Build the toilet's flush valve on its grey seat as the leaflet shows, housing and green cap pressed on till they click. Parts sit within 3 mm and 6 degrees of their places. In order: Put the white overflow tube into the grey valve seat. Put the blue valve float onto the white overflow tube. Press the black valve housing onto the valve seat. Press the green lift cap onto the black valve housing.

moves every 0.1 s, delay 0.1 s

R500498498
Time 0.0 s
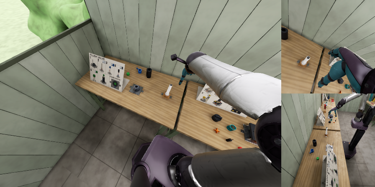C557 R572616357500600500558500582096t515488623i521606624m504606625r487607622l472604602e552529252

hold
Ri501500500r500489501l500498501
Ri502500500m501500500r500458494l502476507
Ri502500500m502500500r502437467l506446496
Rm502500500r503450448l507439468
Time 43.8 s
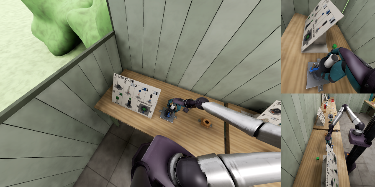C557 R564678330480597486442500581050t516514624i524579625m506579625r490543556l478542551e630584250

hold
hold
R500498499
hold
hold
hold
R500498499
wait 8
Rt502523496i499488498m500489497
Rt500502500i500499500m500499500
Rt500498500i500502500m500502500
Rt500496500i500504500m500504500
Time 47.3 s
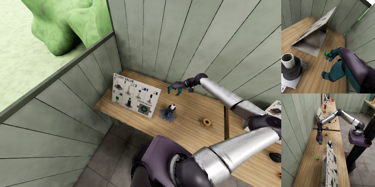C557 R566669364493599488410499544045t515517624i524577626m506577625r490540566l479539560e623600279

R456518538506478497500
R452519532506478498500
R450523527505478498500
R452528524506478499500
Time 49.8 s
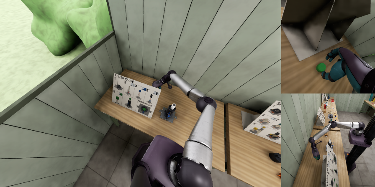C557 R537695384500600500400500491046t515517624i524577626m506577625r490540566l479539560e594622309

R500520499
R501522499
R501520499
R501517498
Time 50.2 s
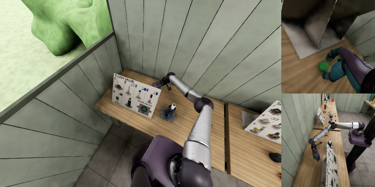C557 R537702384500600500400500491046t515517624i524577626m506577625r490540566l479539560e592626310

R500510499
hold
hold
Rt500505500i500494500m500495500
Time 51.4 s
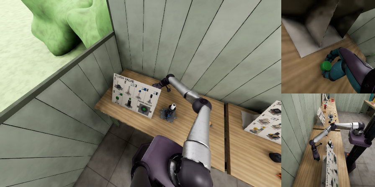C557 R537705384500600500400500491033t515521624i524568625m506569625r490540566l479539560e591628310

Ri499489497m500491497r500500497l501500497
R500496498t502522494i498487496m500489496r500500497
R500489498r500500497l501500498
R500482498r500500497l500500498
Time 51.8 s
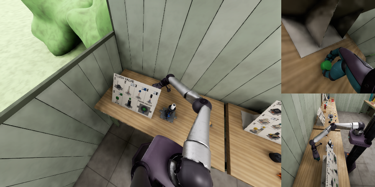C557 R537705384500600500400500491030t515523624i524568625m506568625r490540562l479539556e591628310

R500477499i498488497r500500497l500500498
R501478499
R501484499r500501497l500501498
hold
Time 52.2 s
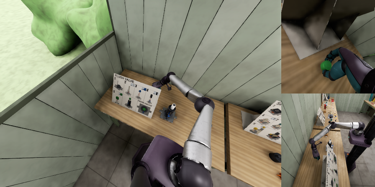C557 R537699384500600500400500491030t515523624i524568625m506568625r490540559l479539554e593624310

hold
Rt503522494r499501499l500501498
hold
hold
R503488494500503500500r500501499
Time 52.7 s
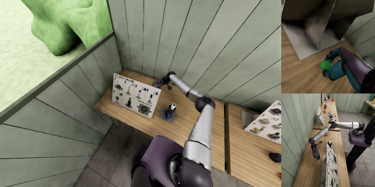C557 R537698384500600500400500491030t515523624i524568625m506568625r490542557l478541551e593623310

R506478488500507500500e522488487
R510464481500513500500e536477477
R512457476500518500500
R514451475500521500500
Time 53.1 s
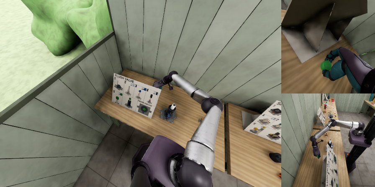C557 R539690380500600500400500500030t515523624i524568625m506568625r490542556l478541551e599619306

R514450474499523500500t503524493i498487496r500501500
R515450474499524501500t503526492i498486496m499488496
R516451475500524501500e528454460
R519452475500524501500
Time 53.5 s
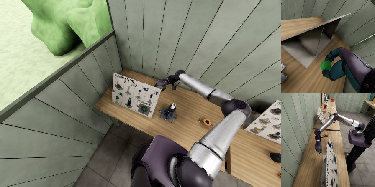C557 R543673372500600500404500526029t515523624i524568625m506568625r490543556l478541551e612603295

R521453475500524501500
R522455473499524500500
R522457470499524500500
R521459467500524500500
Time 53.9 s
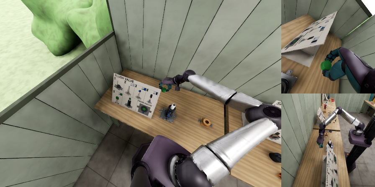C557 R551657363500600500417500555029t515524624i524568625m505568625r490543556l478541551e619582277

R520462463500524500500
R520467458500523500500e492448442
R519474454500523501500e486450440
R517485450500524501500e480453440
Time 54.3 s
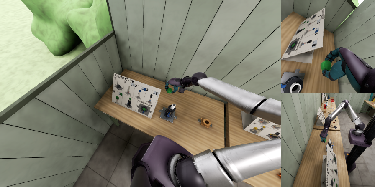C557 R557647352500600500432500574029t515524624i524568625m505568625r490543556l478541551e618568263

R516496449499524501500
R513508451499523500500
R511518457499521500500
R507523469500515500500
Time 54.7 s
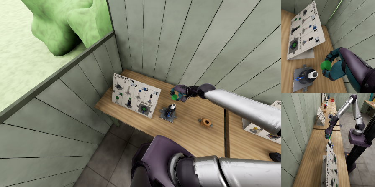C557 R563647335499600500458499591029t515524624i524568625m505568625r490543556l478541551e607549242

R503523481500509500500
R501515492
hold
hold
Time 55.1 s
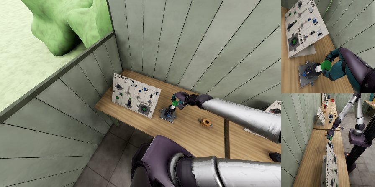C557 R564654330499600500465499594029t515524624i524568625m505568625r490543556l478541551e601544242

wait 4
R499499499
hold
hold
hold
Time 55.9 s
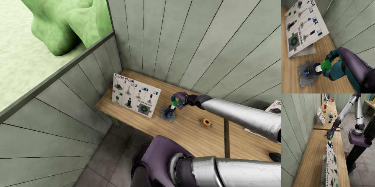C557 R564654330499600500465499594029t515524624i524568625m505568625r490543556l478541551e601544243

R500502499
R499505499
R499508499
R499510498
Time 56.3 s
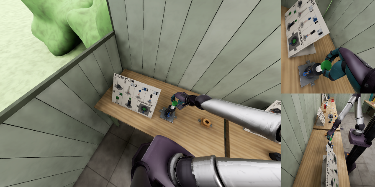C557 R564656330499600500465500594029t515524624i524568625m505568625r490543556l478541551e600544245

R500512498
R500513498500501499500
R500511499
R500508499
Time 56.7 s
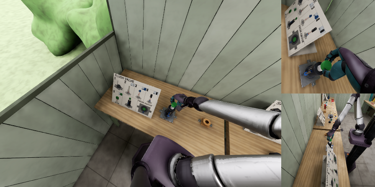C557 R564660330499600500465500594029t515524624i524568625m505568625r490543556l478541551e599544248

R500506499
R500507498
hold
hold
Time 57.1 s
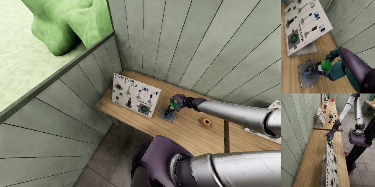C557 R564661331500600501466499594029t515523624i524567625m505567624r490543556l478541551e597543252

hold
Rt502525493
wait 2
R500501498
R500497498t502519495i498490497m500492497
Rt501507499i499496499m500497499
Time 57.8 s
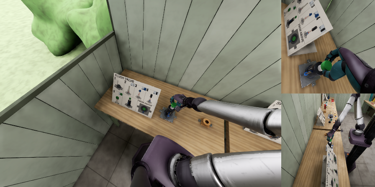C557 R564661330500600500466500594029t515523624i524567625m505568625r490543556l478541551e597543251

Rt500499500i500501500m500501500
R500498499t500497500i500503500m500503500
Rt500495500i500505500m500505500
Rt500494500i500508500m500507500r500498503l500500503
Rt500497500i500506500m501505500r500497504l500499503
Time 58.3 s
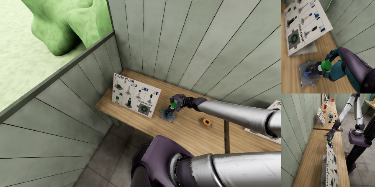C557 R564661330500600500466500594039t515519624i524572625m505572625r490543556l478541551e597543250

Rr500498506l501498506
R500497499l500499503
R500490499l500500503
R500481499t500501500r500500502l500500502
